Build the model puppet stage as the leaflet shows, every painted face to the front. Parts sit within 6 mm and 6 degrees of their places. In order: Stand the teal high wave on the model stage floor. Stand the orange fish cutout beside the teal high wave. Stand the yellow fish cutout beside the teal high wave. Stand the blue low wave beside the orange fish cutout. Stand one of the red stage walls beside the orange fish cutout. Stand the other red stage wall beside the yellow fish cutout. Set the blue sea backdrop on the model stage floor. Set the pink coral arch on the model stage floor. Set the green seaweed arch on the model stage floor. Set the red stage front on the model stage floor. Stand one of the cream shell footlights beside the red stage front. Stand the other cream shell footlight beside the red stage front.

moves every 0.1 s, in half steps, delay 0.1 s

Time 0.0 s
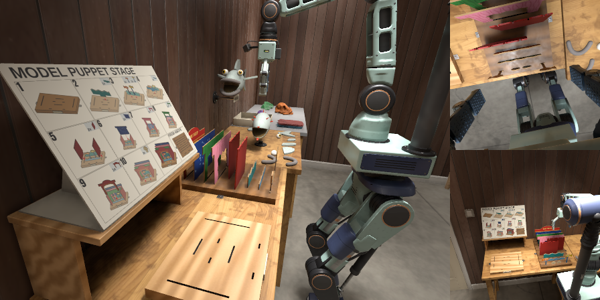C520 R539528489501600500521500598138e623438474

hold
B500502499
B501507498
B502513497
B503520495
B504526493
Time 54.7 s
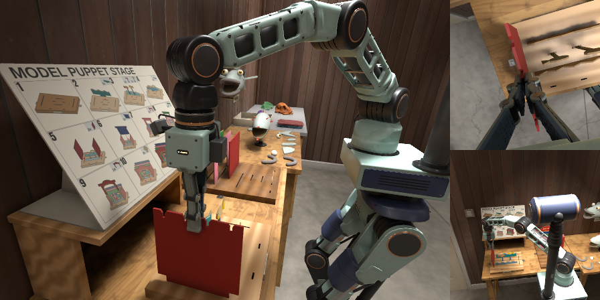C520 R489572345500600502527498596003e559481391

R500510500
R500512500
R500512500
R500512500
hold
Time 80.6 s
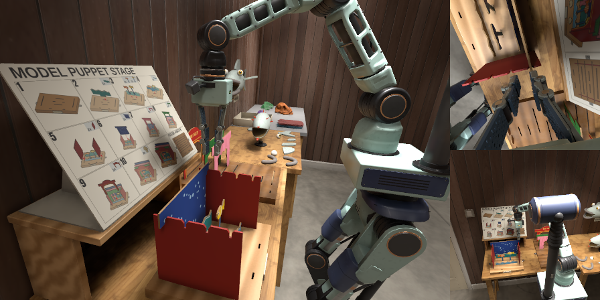C520 R495556414501600500404501528020e572452439

R527486607
R521488609
R514490611
R509492612501500498500
R501494612
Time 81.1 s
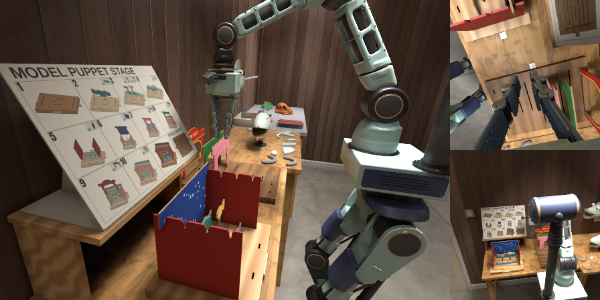C520 R500553440502600499404502527020e579448447

R496498609
R491504609
R493508612
R495514611
R500520608
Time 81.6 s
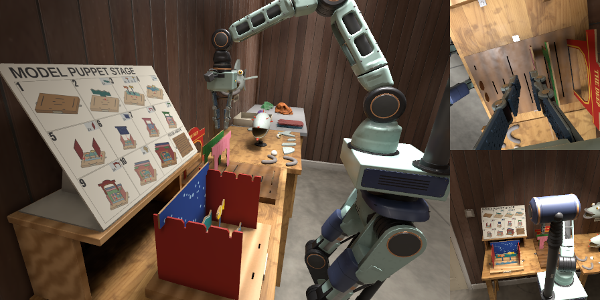C520 R499554473502600499404503527020e578452459

R505534599
R509544583
R505542551
R504534524
R502520507
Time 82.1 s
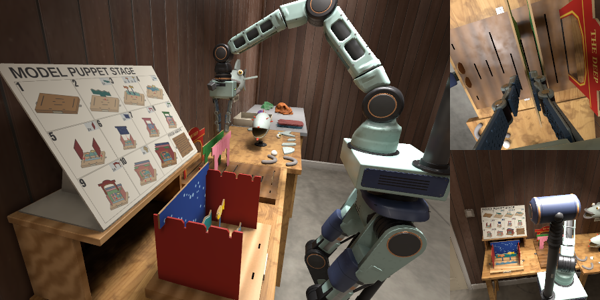C520 R500563491502600498404503527020e575457467

hold
R500500500
hold
R498502499
R498512499501500498500
R498526499
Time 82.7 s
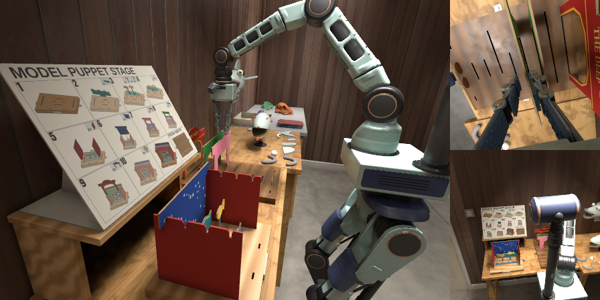C520 R500565492502600499404502527020e575457468

R498542499
R500548500
R501540498
R501528498
R500512500
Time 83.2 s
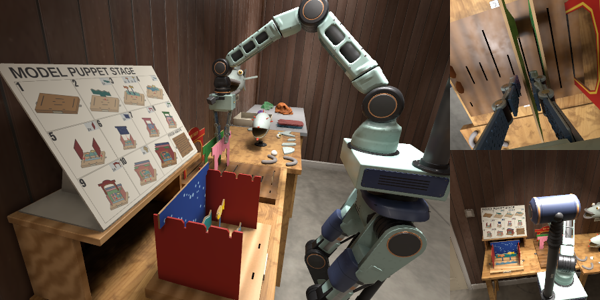C520 R500576492503600499404503527020e571461470

hold
R500500500
R500500500500500500480
hold
hold
hold
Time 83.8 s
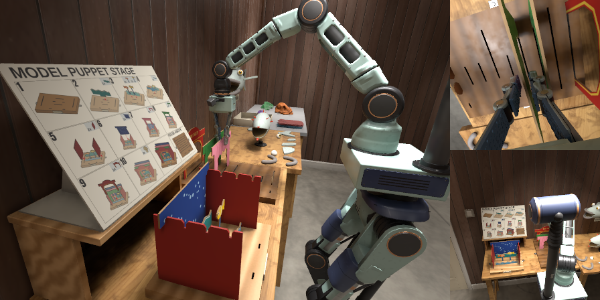C520 R500576492503600499404503527008e570461470

hold
hold
hold
hold
R500486500
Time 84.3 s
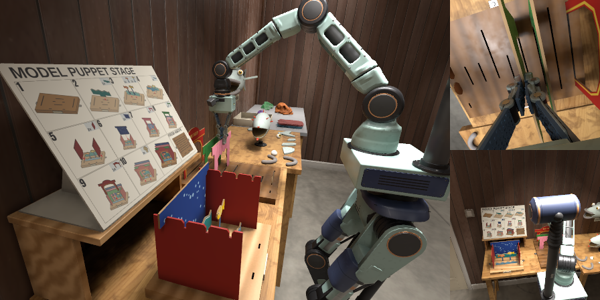C520 R500576492503600499404503527003e570461470

R501472498
R499456496
R499446487
R502438461
R505432435
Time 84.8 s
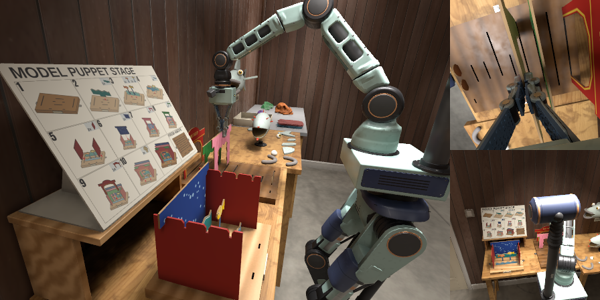C520 R500566490503600499404503528003e573458468

R507428421
R506426415
R507428413
R505430410
R506432408
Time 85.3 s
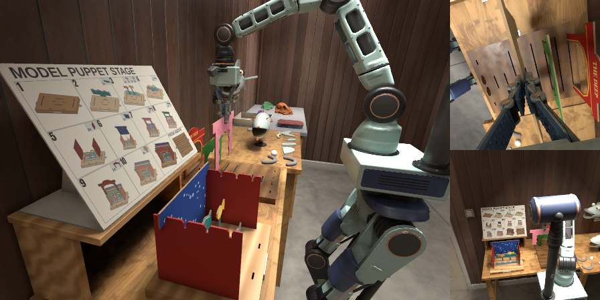C520 R502547468503600500404503528003e581449456

R504434408500500500500
R502436407
R501440405
R500446401
R498450398499500502500
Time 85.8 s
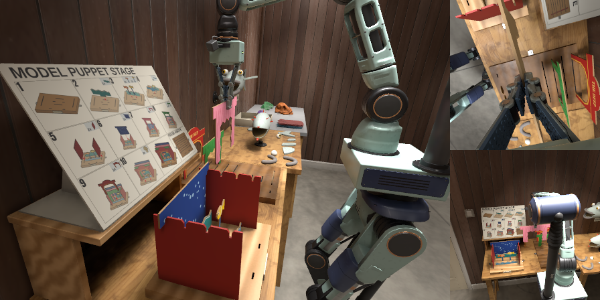C520 R502530443503600501404502528003e587444447

R495456395
R492464392
R485476393
R480482389
R478488389
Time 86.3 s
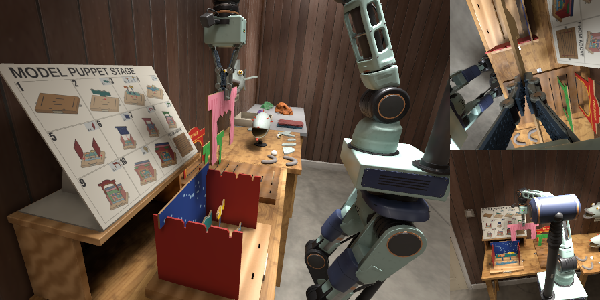C520 R500520414502600501404501528003e584445439

R476492390
R476498390
R475506392499500502500
R479522401
R482536419
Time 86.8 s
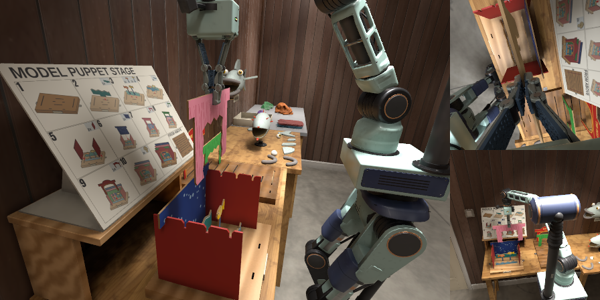C520 R493521382501600502404501528003e568456424

R489538449
R495532480
R499518498
hold
hold
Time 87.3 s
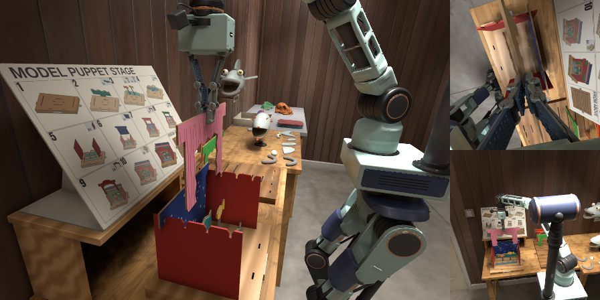C520 R491527375501600501404501528003e565459421

hold
R500510500
R500522500499500502500
R498534499
R500544500
R500566500
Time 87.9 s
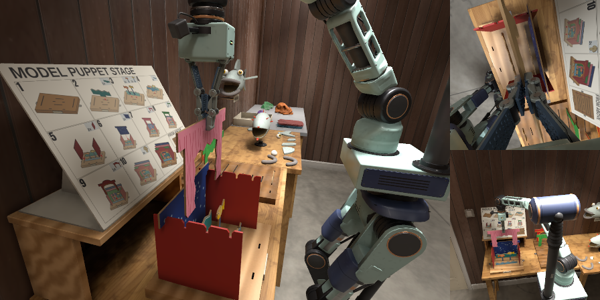C520 R491533375500600501404500528003e565459422

R498584499
R498594499
R500594500
R501588502
R499580502
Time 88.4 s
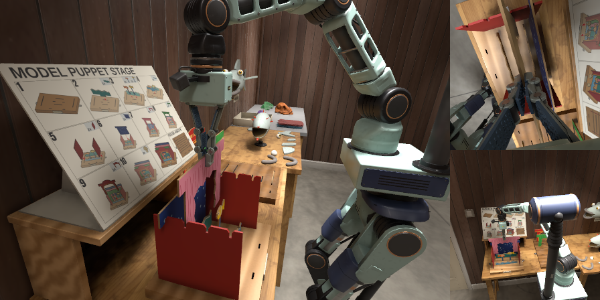C520 R491556375500600501404500528003e561463422

R500560500
R501542498
R500528500
R500522500
hold
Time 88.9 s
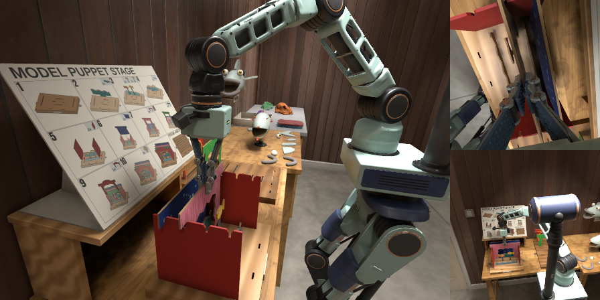C520 R491569375500600501404500528003e558466421

R500502500
hold
hold
R500500500500500500514
hold
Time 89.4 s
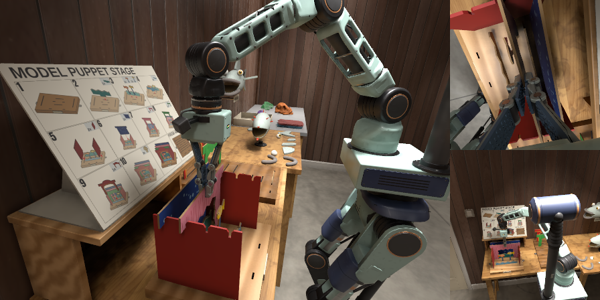C520 R491571375500600501404500528003e558466421

hold
hold
R500498500
R500486500
R500470500
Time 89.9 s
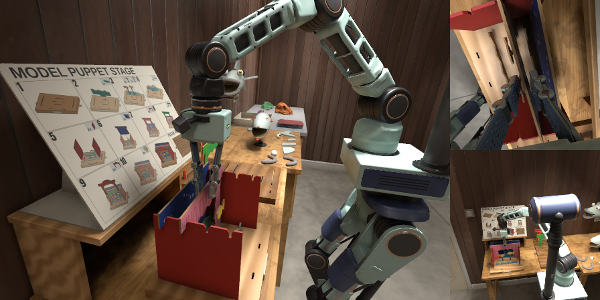C520 R491570375500600501404500528020e558466421

R500460506
R502460517
R504468547
R508476579
R510480602
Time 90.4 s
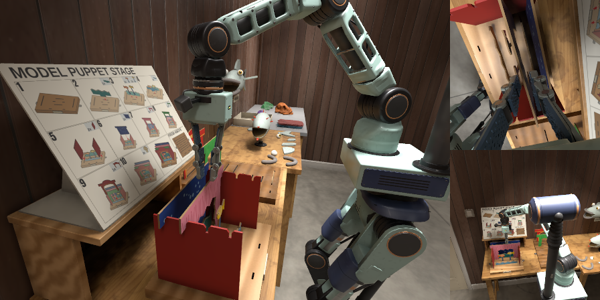C520 R492561382500600501404500527020e561462424

R512482609
R514484611500500500500
R515484614
R515484614502500501500
R513486613
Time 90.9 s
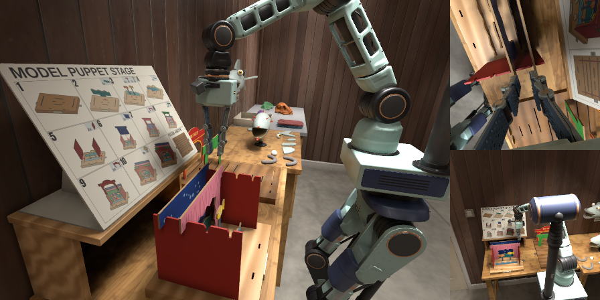C520 R496556415499600500404499528020e573451440

R514488611502500501500
R513488613
R511490613
R509494614500500500500
R501496612
